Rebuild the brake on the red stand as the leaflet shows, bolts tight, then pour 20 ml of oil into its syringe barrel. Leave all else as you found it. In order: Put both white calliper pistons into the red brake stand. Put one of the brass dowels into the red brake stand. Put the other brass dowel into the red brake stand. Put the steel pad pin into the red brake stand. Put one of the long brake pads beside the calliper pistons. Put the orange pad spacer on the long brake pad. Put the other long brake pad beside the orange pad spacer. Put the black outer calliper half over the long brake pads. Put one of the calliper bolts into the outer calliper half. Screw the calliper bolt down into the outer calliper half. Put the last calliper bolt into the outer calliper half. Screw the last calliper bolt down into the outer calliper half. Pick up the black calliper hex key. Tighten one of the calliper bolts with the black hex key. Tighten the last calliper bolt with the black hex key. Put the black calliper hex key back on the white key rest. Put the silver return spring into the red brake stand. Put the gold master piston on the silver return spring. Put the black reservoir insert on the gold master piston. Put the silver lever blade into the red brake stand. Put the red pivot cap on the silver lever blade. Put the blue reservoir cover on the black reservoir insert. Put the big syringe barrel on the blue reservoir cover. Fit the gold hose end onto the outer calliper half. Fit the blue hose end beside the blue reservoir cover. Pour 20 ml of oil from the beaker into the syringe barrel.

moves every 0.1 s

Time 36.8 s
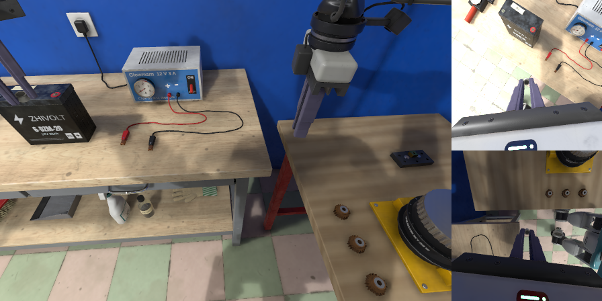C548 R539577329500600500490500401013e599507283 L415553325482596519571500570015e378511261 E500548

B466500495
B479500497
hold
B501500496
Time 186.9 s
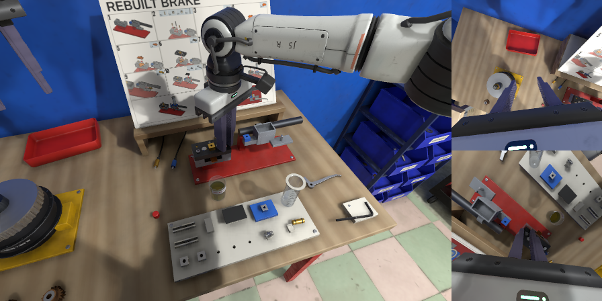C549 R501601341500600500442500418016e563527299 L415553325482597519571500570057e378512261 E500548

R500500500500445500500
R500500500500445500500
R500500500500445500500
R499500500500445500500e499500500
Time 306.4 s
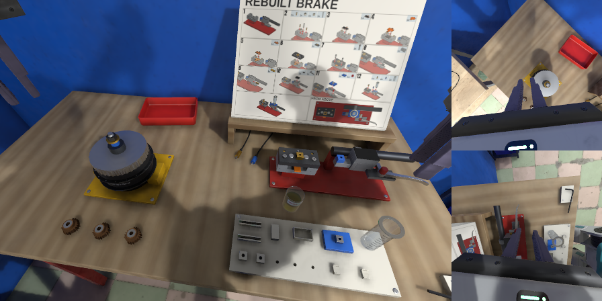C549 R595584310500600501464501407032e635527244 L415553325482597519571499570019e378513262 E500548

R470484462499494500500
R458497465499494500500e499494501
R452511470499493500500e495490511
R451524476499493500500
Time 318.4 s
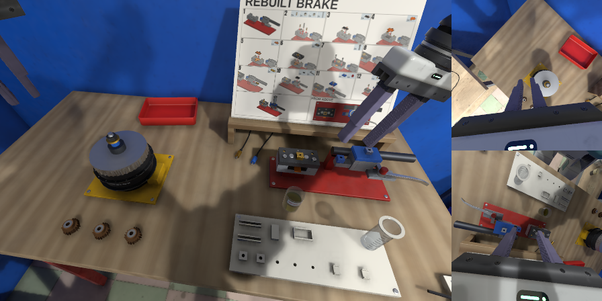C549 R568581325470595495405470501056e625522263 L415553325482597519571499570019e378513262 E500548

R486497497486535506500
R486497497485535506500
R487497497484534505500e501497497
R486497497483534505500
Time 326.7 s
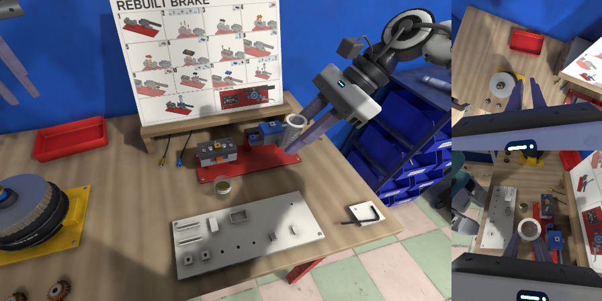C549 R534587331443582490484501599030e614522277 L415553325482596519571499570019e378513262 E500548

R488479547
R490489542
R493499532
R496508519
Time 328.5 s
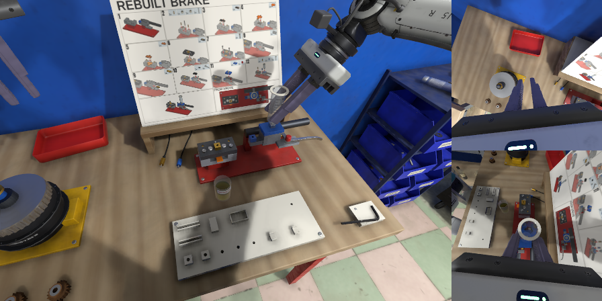C548 R529585351443582491484500599030e598525289 L415553325482596519571499570019e378513262 E500548

R500509500
R500511500
R500513500500499499500
R500515500
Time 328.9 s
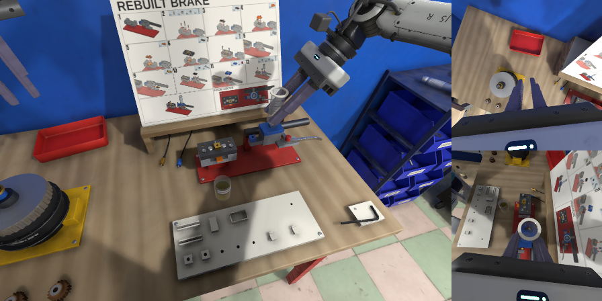C548 R529586352443581491483499599030e598525290 L415553325482596519571499570019e378513262 E500548

R500517500
R500517500
R500520500
R500523500
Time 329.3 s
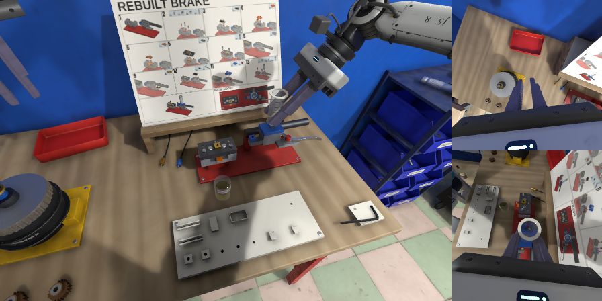C548 R529587352442581491483499599030e598526290 L415553325482596520571499570019e378513263 E500548

R500524500
hold
hold
R500503501
hold
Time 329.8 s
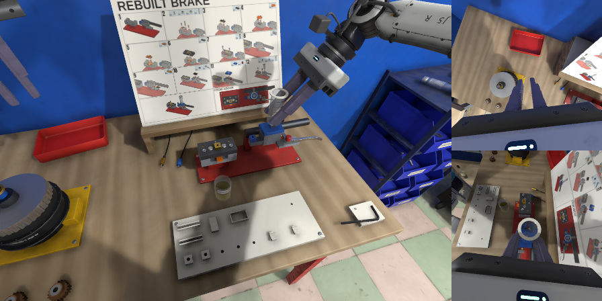C548 R529586351443582490483500599030e598526289 L415553325482597519571499570019e378513262 E500548

R500503500
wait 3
R500500500500500500500
hold
hold
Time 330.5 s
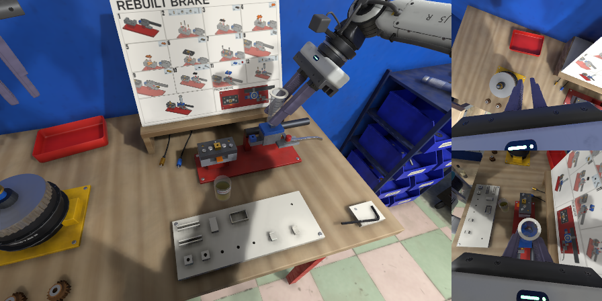C549 R529586351443582491483500599030e598525289 L415553325482597519571499570019e378513262 E500548

hold
R500500500500500500518 L500500500500500500510
hold
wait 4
L500501500
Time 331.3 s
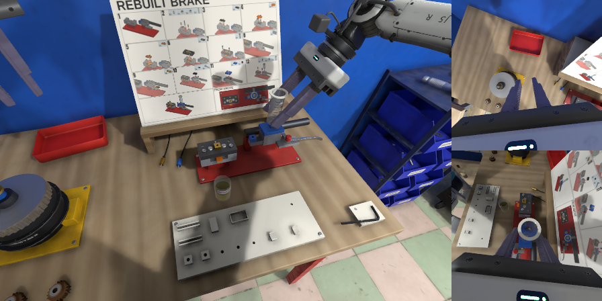C549 R529586351443582491483500599048e598525289 L415553325482597519571499570029e378513262 E500548

R504496501 L506508503500498499500
R509491502 L514516507501494498500
R513485502 L521523510503484496500
R514481502 L524528511504473493500
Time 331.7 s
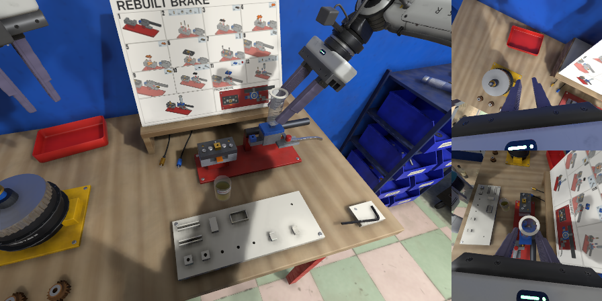C549 R532584352443582491483500599048e599524289 L419557327483597519566497575029e379514265 E500548

R516477504503498499500 L524529511505467490500
R518475507508494498500 L522527510505465490500
R520476510516487497500 L521526509505465490500
R520478513523481496500 L521526510504464490500e508504511
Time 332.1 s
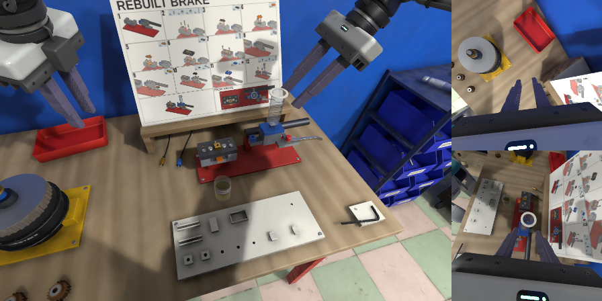C549 R540572355446584496473487595048e601520286 L430571332487598518514484598029e383517271 E500548

R518482513527477494500 L520526510504464490500
R516485513528475492500 L520526510504464490500
R515487512527475490500 L520527509503464490500
R515488512526475489500 L520527509502464490500
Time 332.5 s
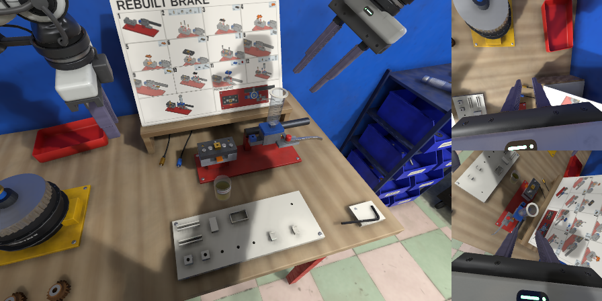C548 R548565360455588514439458567048e606516282 L439583337492598517459481589029e387520277 E500548

R516489511525475487500 L519527509502464490500
R517489510524475486500 L518527509502464490500
R517489510523474485500 L518528509501464491500e509509510
R518490509522474484500 L518529508501464491500e511509511
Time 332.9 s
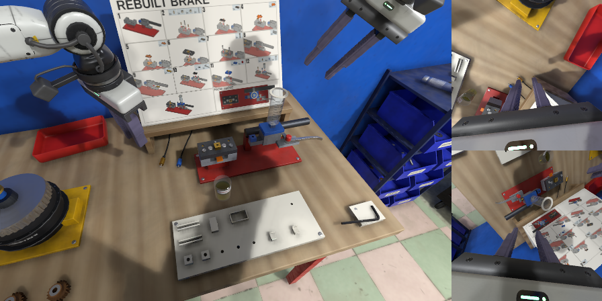C548 R555560365465588531412458521048e611515278 L448595341497599516416489553029e392524282 E500548

R520491506520474482500 L518532508501466492500e510511510
R521491503518474481500 L516534508500469492500e510515510
R521492499516473480500 L512531506500478494500
R521493495514472479500e512496485 L507525503500489497500
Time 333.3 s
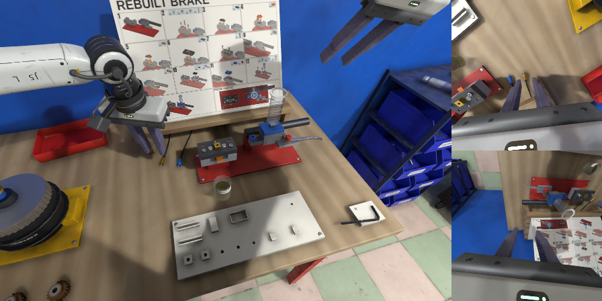C549 R564556366475587543404485475048e616514272 L454609344501599515401499512029e396530286 E500548

R521494490511472477500 L503514501
R520495487509472477500
R518497484506471477500
R516497482503471476500 L500500500
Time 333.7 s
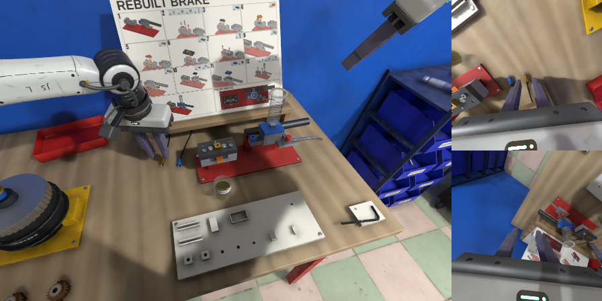C549 R573554361485587547426522437048e620513266 L455613344501599515400500509029e397532287 E500548

R514498480500470476500
R512499479498470477500
R512500479496470478500
R511499479494470479500
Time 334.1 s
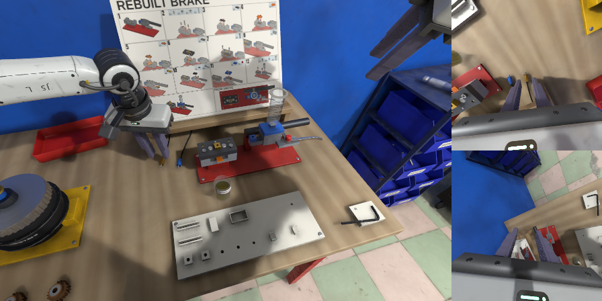C548 R578553352496591542472539412048e622512264 L455613344501599515400500509029e397532287 E500548

R510500478492469480500e497491499
R509500477491468480500
R509500477490468481500
R508501476489469482500
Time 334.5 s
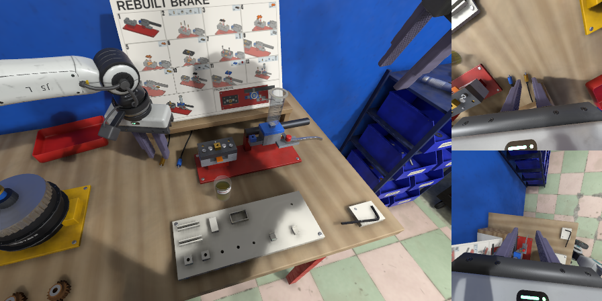C548 R583553342507595530527528408048e621509263 L455613344501599515400500509029e397532287 E500548

R508500472488469484500
R509500468488469485500
R509501468490477489500
R508501471494487494500
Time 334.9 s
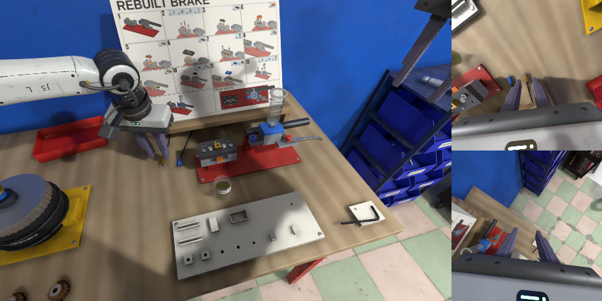C548 R586553329517597520567504426048e622509261 L455613344502599515400500509029e397532287 E500548

R505501481497494497500
R502500492
hold
hold
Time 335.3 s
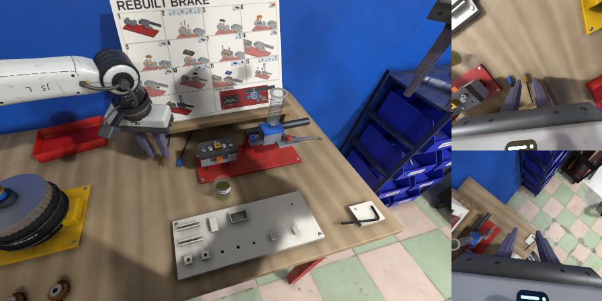C549 R588553324519596519571500429048e624510258 L455613344502599515400500509029e397532287 E500548

L500506499500497500500
L501511498501495500500
L501514498
L500513500
